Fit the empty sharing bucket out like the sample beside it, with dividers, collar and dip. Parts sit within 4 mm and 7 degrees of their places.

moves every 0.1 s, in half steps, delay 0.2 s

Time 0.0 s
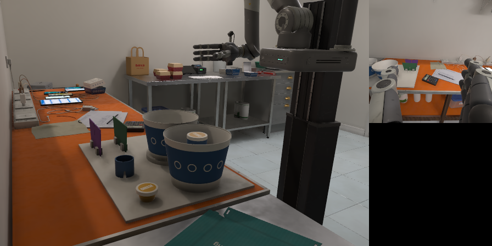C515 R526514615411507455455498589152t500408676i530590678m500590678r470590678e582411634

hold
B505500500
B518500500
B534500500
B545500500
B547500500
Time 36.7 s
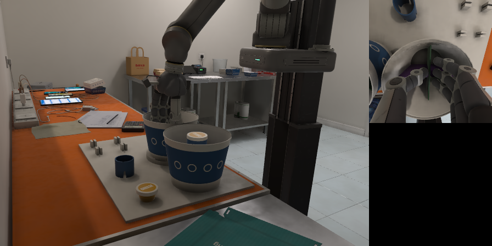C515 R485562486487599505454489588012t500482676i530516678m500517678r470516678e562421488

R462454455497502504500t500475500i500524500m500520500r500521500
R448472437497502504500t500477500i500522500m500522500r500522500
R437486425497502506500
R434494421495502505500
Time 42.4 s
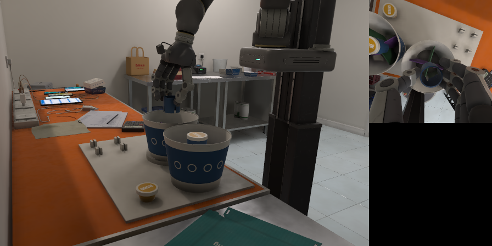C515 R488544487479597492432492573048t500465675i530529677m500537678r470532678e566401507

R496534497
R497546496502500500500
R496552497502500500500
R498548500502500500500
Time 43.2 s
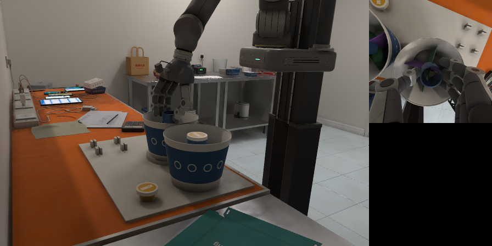C515 R487559487479598494432490573048t500465675i530529677m500537678r470532678e557410500

R500522500
hold
Rt500508499m500489498r500496499
hold
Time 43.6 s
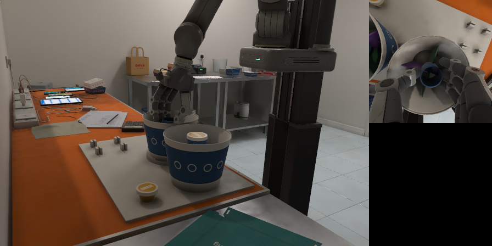C515 R487563487478597494432489573048t500465675i530529677m500537678r470532678e554412500

hold
Rt500506499m500492499r500497499
Rt500502500m500497500r500499500
R500498500t500499500i500501500m500501500r500501500
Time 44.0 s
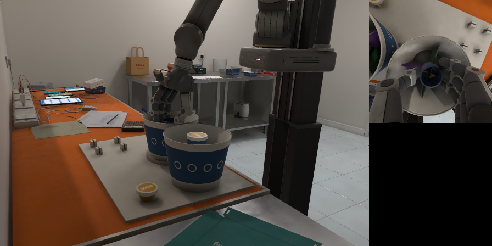C515 R487563487478597494432489573048t500465675i530529677m500537678r470532677e554412500

R500496500t500498500i500503500m500502500r500502500
R500488500t500497500i500504500m500503500r500504500
R500476500t500496500i500505500m500504500r500505500
R500460500t500492500i500510501m500507500r500509500
R498450498500502498500t500496500i500507501m500502500r500504500
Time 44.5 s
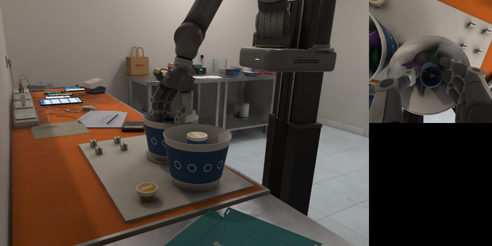C515 R487561487478597494433489573054t500463676i530532677m500540678r470535678e556410500

R498452486500504498500t500490500i500512500m500507499r500510500
R496460471502504498500i500509500m500504499
R492476453502506498500m500504500
R488490436500508498500
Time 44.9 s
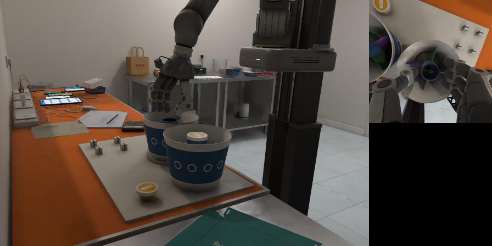C515 R487551485479598494434490574068t500455676i530543678m500546678r470544678e564408500

R485498419500508498500t500498500e523546449
R484502409503508496500
R485504401503508496500
R483504401500510498500
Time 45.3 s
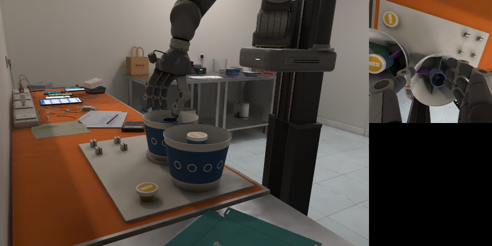C515 R484549469481598496438491578075t500450676i530547678m500549678r470548678e569417489

R483504403498510498500
R485504403500508498500
R483506403500508498500
R483512403499510496500
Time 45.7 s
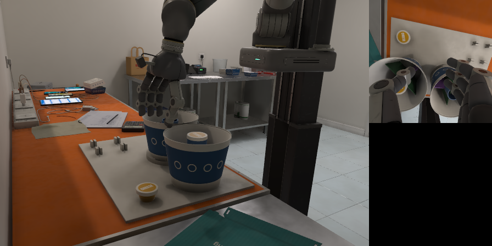C515 R481550447483599499444491582075t500450676i530547678m500549678r470548678e569431480

R482524407499510496500
R484536411498508498500
R488550424498508498500
R490562442498508498500
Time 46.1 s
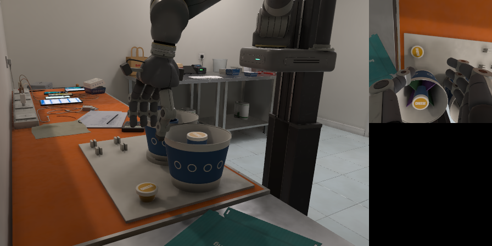C515 R478554426486599501450492586075t500450676i530547678m500549678r470548678e563448474

R491566464
R494562481
R497546494
R498532498
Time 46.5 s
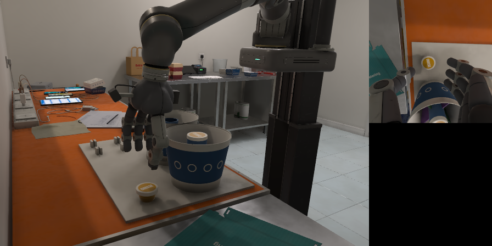C515 R476567415487599503454492588075t500450676i530547678m500549678r470548678e556464472

R500516502
R500504502500500500500
hold
hold
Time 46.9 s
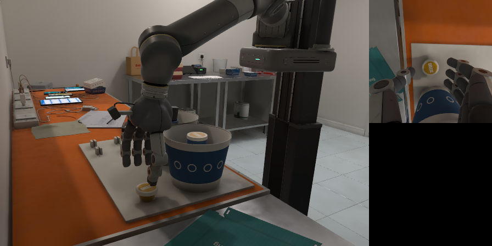C515 R476573415487599502453492588075t500450676i530547678m500549678r470548678e555467472

hold
hold
R498512502
R498526502t500501500
R498538502t500504500i500498500m500498500r500498500
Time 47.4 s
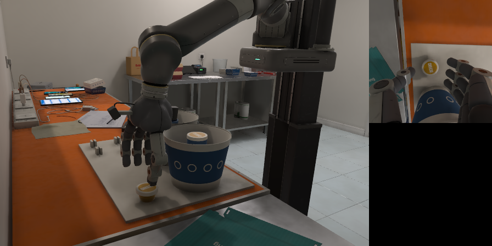C515 R476573415487599502453492588075t500450676i530547678m500549678r470548678e555468472

R498544502t500501500i500499500r500499500
R500540502t500503500i500498500r500498500
R502532502t500504500i500496500m500496500r500496500
R500522500t500512500i500488500m500488500r500488500
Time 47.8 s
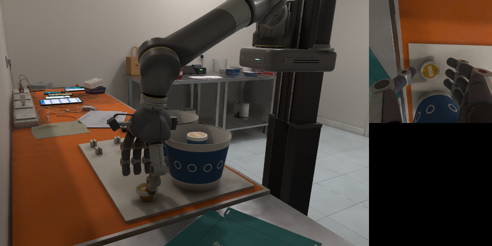C515 R475582415487599502453492588072t500452676i530547678m500547678r470547678e553474472

R500518500t500512500i500488500m500488500r500488500
Rt500511500i500488500m500488500r500488500
Rt500501500i500500499m500499500r500501500
Rt500502499i500502500m500500499r500502500
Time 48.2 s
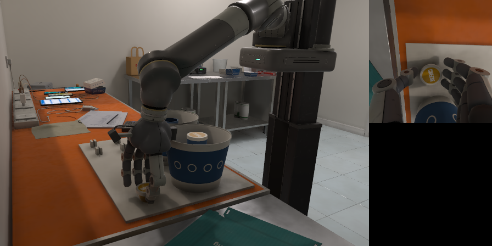C515 R475587415487599502453492588052t500462676i530536678m500537678r470536678e552476472

Rt500505499i500501500m500498499r500501500
Ri500499500
Rt500507498i500496499m500494499r500496499
R500498500i500496500m500493499
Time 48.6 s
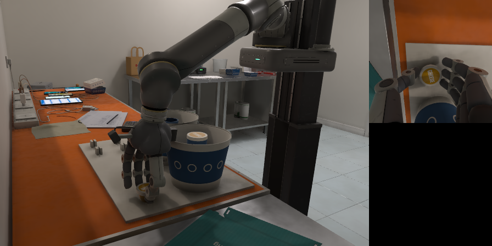C515 R475587415487599502453492588050t500464676i530535678m500537678r470536678e552476472

R500486500t500506499m500492499r500497500
R500472502i500498500r500497500e511486495
R500454502t500506499m500491499
R500440500i500498500
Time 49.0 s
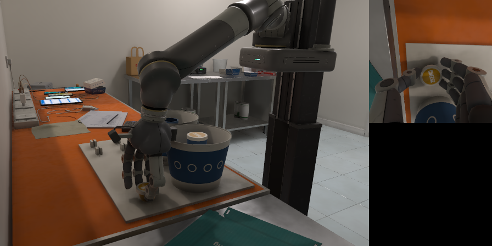C515 R475585415487599502453492588049t500465675i530531678m500537678r470533677e553474472

R500422498
R502410502
R501402506
R502404512
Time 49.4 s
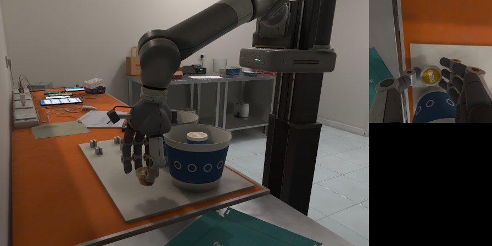C515 R475570415487599502453493588048t500465675i530530678m500537678r470532678e556463472

R504416529
R508434545
R511456566
R515474585
